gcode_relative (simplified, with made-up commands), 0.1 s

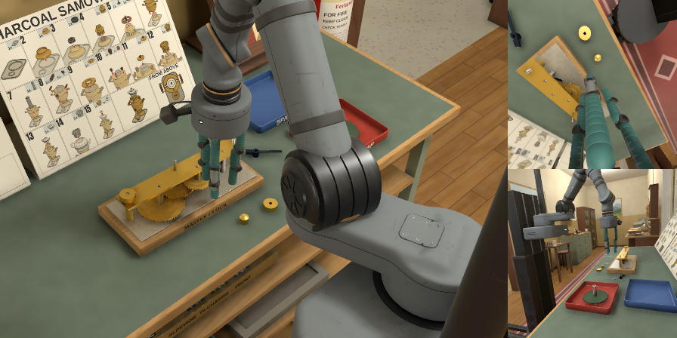R 524 -48 96, 1 1 -100, -99 -11 -1, 42. Base. Camera -181 618 1017, 50 -54 -67, -70 -71 5

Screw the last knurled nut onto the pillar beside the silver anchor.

G91 G1 X-10.9 Y-18.3 Z-8.4 A0.1 B0.4 C5.4 S41.7
